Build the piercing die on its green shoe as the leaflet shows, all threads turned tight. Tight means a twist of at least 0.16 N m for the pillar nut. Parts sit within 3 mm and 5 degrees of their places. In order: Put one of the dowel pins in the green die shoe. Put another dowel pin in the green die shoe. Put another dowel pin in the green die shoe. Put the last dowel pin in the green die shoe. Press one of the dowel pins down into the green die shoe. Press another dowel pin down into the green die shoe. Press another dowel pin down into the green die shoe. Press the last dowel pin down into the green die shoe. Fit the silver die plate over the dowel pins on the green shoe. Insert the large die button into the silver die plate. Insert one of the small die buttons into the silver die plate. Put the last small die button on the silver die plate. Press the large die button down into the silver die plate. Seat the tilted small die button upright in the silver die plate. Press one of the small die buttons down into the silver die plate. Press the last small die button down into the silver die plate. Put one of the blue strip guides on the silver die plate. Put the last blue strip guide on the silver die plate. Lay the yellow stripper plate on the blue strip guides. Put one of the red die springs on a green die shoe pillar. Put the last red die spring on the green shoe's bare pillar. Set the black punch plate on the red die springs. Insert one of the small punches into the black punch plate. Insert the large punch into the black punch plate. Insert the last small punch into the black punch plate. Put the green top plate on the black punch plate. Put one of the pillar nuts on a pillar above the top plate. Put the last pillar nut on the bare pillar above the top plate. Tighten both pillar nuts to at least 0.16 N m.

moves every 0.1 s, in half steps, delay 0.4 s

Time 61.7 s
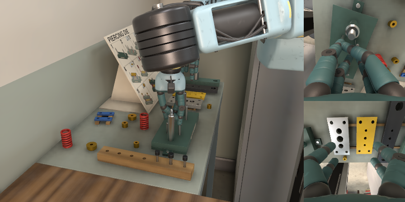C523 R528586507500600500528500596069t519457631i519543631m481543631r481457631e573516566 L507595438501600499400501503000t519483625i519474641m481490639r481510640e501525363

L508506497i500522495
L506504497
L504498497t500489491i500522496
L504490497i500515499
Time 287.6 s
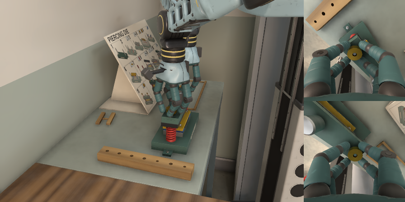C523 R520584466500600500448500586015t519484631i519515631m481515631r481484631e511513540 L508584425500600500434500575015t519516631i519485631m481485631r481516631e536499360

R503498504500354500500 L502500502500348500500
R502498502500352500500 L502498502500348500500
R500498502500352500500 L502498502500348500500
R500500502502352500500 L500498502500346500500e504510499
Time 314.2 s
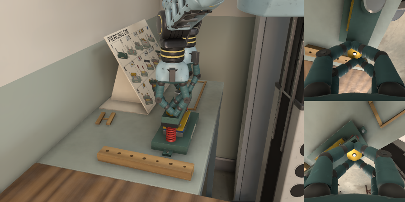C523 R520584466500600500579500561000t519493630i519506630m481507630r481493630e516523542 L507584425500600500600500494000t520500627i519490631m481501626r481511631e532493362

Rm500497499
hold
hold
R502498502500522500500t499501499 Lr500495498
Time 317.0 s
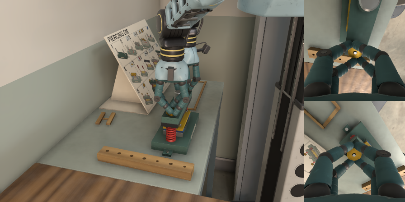C523 R520584466500600500552501415000t519492631i519507631m481508631r481492631e527537542 L507583425500600500599500488000t520503628i519489632m481499627r481512632e532493362

R502500502500368500500t500494500i500505500m500506500r500495500
R502498502500354500500t500493500i500508500m500508500r500494500
R500498502500350500500t499494500i500506500
R500498502500350500500t499498500i500503500m500503500
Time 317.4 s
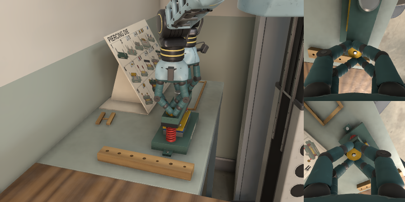C523 R520584466500600500566501425001t519491631i519508631m481508631r481490631e526536542 L507583425500600500599500488000t520503628i519489632m481499627r481512632e532493362

R500498502500350500500r500499500
R502498502500350498500t500501500m500499500
R502498502500350498500r500501500
R502498502500350500500
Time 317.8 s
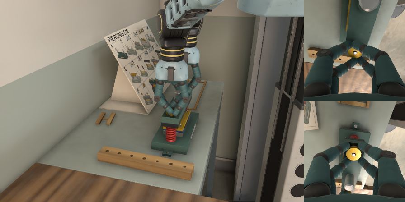C523 R520584466499600500600501497016t519483631i519515631m481516631r481484632e520529542 L507583425500600500599500488000t520503628i519489632m481499627r481512632e532493362

R500498502500350500500
R502498502500358500500
R500500502500398500500
hold
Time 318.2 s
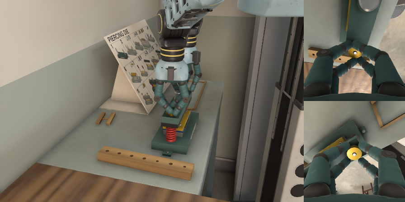C523 R520584466500600500568500574015t518484631i519515631m481515631r481484632e516522542 L507583425500600500599500488000t520503628i519489632m481499627r481512632e532493362

R502500502500480500500
hold
R502498502
hold
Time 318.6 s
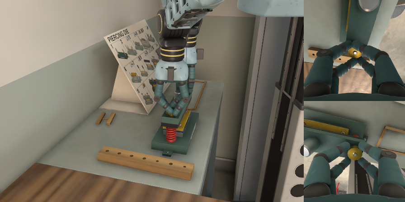C523 R520584466500600500501500600015t518484631i519515631m481515631r481485631e512515541 L507583425500600500599500488000t520503628i519489632m481499627r481512632e532493362

R500498502498502500500t500505500i500494500m500494500r500506500
R502500502498506500500
R502500502500520500500t500505500
R502500502500540500500t500503499i500495498m500495498r500505498
R502500502500558500500t500506498i500490496m500490496r500510496
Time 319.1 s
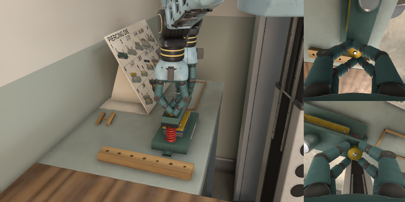C523 R520584466500600500497500600015t518484631i519515631m481515631r481485632e512515540 L507583425500600500599500488000t520503628i519489632m481499627r481512632e532493362

R502500502500570500500t500507497i500488495m500488495r500511495
R502498502500572500500t500507497i500488495m500489495r500510495
R502498500500574500500t500506497i500489495m500488494r500511495
R502498500500574500500
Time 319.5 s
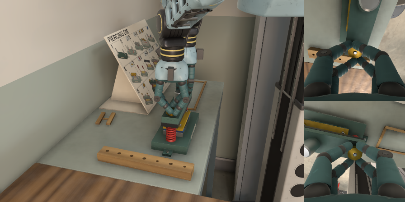C523 R520584466500600500510500599004t518490631i519510631m481509631r481492631e512515541 L507583425500600500599500488000t520503628i519489632m481499627r481512632e532493362

R502498500500574500500i500492496m500488495r500509496
R502498500500574500500m500488495r500507497
R502498500500574500500
R504498499500566500500
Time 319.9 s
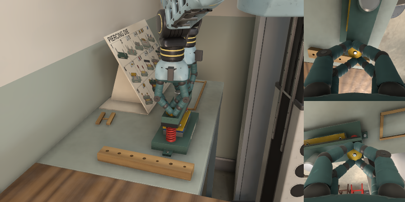C523 R519584466500600500549500587000t519492630i519506630m481508630r481495629e514519541 L507583425500600500599500488000t520503628i519489632m481499627r481512632e532493362

R502500502500488500500 L502498502
hold
Rt500506498
Ri500493496m500490495
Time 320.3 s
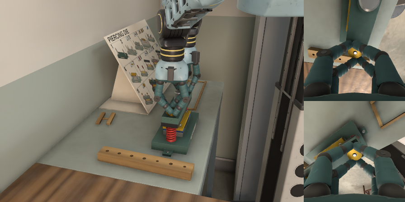C523 R519584466500600500580500560000t519492630i519504629m481509631r481497629e516522542 L507583425500600500599500488000t520503628i519489632m481499627r481512632e532493362

Rm500491496r500505498
Rt499504498i500494497m500494497r500503498
Rt499503499i500496498m500496498r500501499 Lt499505502i500500499m500496501r500499499
Rt499502500i500497499m500497499r500499500 Lt499509501i500496499m500493501r500503499
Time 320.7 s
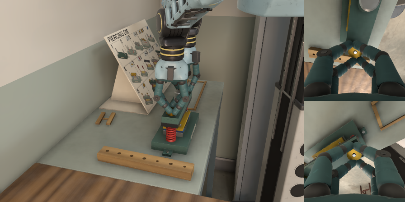C523 R520585466501600500573499568000t519492630i519505629m481507630r481499628e515521542 L507583425500600500599500488000t520504629i519490632m481497629r481512632e532492362

Lt499511502i500494500m500491501r500505500
Rt499503499i500496498r500501500 Lt499511502
Rt499502499i500497499m500497499r500499501 L502502500i500497500r500504500
Ri500499499m500499499r500498501 L502500500500496500500t500501500r500502500
Rt499501500m500499500r500497502 L502500502500478500500
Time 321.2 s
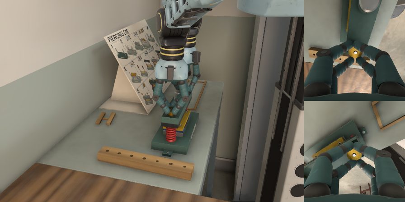C523 R520585466501600500573499569000t519492630i519505629m481507631r481499628e515521542 L507583425500600500599500488000t519506629i519490631m481491630r481512631e532492362

Ri500500499 L502500502500456500500
Ri500501500m500499500r500496502 L504502501500430500500
Rt500501500m500499500r500495502 L504504501500412500500
Ri500501501 L504506501500410500500
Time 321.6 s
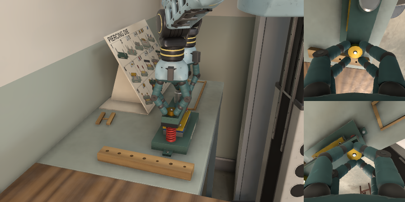C523 R520584466500600500573499569000t519492630i519505630m481508631r481499628e515521542 L507583425500600500599500488016t518517631i519485631m481485631r481516631e532493362

L504506501500422500500
Rt500500499 L502502502500448500500
Rm500500499 L502500502
Rr500495502
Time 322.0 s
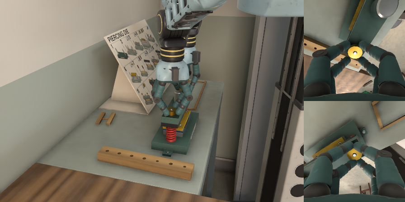C523 R520584466501600500573499569000t519491631i519506630m481509631r481499628e515521542 L507583425500600500599500515015t518516631i519485631m481485631r481516631e533494362

hold
Rt499503499i500498499m500496499r500498501
Rt499506498i500493497m500491497r500503499 Lt500499500i500501500m500501500r500499500
Rt500509497i500490495m500488495r500506497 Lt500495500i500505500m500505500r500495500
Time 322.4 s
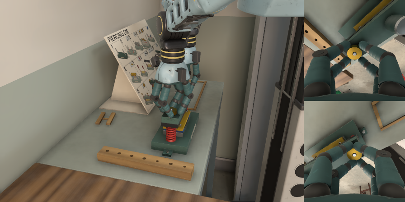C523 R520584466500600500573499569000t519491630i519506630m481509631r481499628e515521542 L508584425500600500584499554015t518516631i519485631m481485631r481516631e533496361

Rt500507497m500490496
Rt500506498i500493497m500493497r500503498 Lt500495500i500505500m500505500r500495500
Rt499504498i500496498m500496498r500501499 Lt500499499i500503499m500502499r500498499
Rt499503499i500497499m500497499r500499500 Lt500497498i500507497m500506497r500494497
Rt500502499i500498499m500498499r500498500 Lt500495497i500510495m500508496r500491496
Ri500499499r500497501
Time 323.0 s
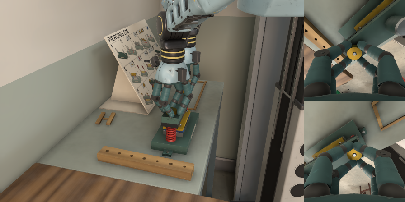C523 R520584466501600500573499569000t519492630i519505630m481508631r481499628e515521542 L507584425500600501584499555009t518512631i519488631m481488631r481513631e533496361

Rt500501500m500499500r500497502 Lt500495499i500507497m500506498
Rt499502500i500499500m500498500 L502498502498504500500t500496499m500506498
Rt499504499i500496499m500496499r500500501 L502498502498512502500
Rt500503499i500497499r500499501 L502498502500524502500t500496498i500507497m500508496r500494497
Ri500498499m500498499r500498501 L502498502500536500500t500495498i500508497m500509496r500492497e494490503
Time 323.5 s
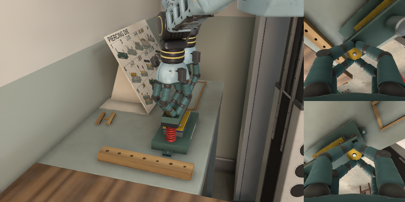C523 R520584466500600500573499569000t519491630i519506630m481508631r481499628e515521542 L507584425500600500584499555000t519509629i519493629m481492629r481508629e533496361

Rt500502499i500499499r500497501 L502498502500544500500t500496499i500507498m500506498r500494498
Rt499501499r500496501 L502498502500546500500
Ri500500499 L502498502500548500500i500507497m500505498r500494498
Ri500500501m500499500 L502498502500548500500t499497499i500509496m500506497r500492497
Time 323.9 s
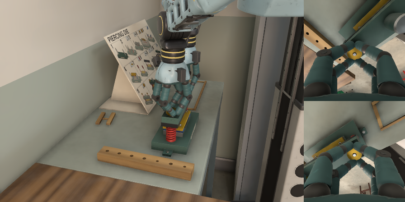C523 R520584466500600500573499569000t519491631i519506630m481509631r481499628e515521542 L507584425500600500588500548000t519508629i519493629m481493629r481507629e533496362

Rt500501500i500501501 L502498502500550500500
Rt500503499i500497499m500496499r500499501 L502498502500550500500t499498499i500511496m500505498r500491496
Rm500496498 L504498501500542500500t499500500i500509496m500501500r500492497
R502500502500500500500i500498499m500497499r500498501 L502498502500496500500t499502501i500507497m500498501r500494498
